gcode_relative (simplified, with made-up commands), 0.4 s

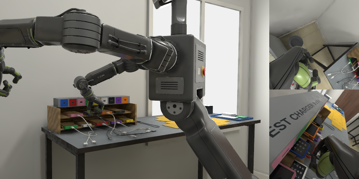R 552 -193 82, 13 -7 -99, -47 -88 0, 0, tips 19 37 106, 19 54 107, 6 46 62, -10 44 56, -22 42 51. L 472 418 267, -5 -90 -42, -55 -33 77, 12, tips 17 -28 106, 17 -66 107, 6 -43 74, -10 -40 66, -22 -39 60. Base. Camera -255 1046 303, 41 -91 -5, -91 -41 1

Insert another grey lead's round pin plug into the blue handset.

T1 G91 G1 X1.8 Y-1.3 Z0.0 A-0.1 B0.1 C-0.5 S0.0
T1 M100 (thumb) 1.6 9.2 -6.0
T1 M100 (index) 1.9 -6.1 -6.0
T2 G91 G1 X0.0 Y0.0 Z0.0 A0.0 B0.0 C0.0 S11.5
